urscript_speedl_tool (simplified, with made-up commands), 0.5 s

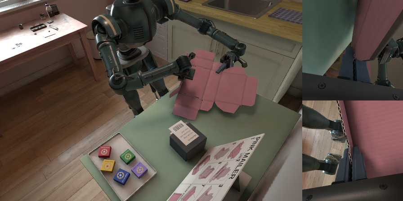R 134 680 840, 11 82 56, 93 12 -36, 2. L 340 694 889, -72 28 -64, -20 -96 -19, 2. Base. Camera 783, -5 71 70, 100 7 0

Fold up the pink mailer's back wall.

right: speedl(in_tool([0.001, 0.004, 0.013, -0.07, -0.04, 0.06]), a=5)
right: rq_move(254)
left: speedl(in_tool([0.012, 0.017, 0.007, 0.22, -0.08, 0.66]), a=5)
left: rq_move(255)
set_base([0.000, 0.000, 0.000])
